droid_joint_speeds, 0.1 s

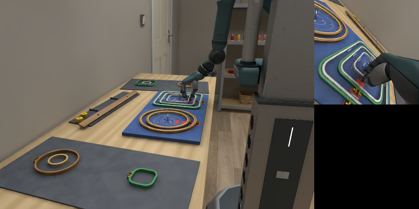R joints -88 34 141 -33 -1, 63 405 36, 1 2 -100, 3 100 2, 0, tips 15 40 124, 21 55 125, 4 55 125. Torso joints 649. Base. Camera -1055 344 400, 92 18 -34, 19 -98 0

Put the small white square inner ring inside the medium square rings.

[0.00, 0.00, 0.00, 0.00, 0.00, 1.00, -0.007, -0.055, 0.024, 0.003, 0.044, 0.019, -0.001, 0.021, 0.012, 0.000, 0.000, 0.000, 0.00]
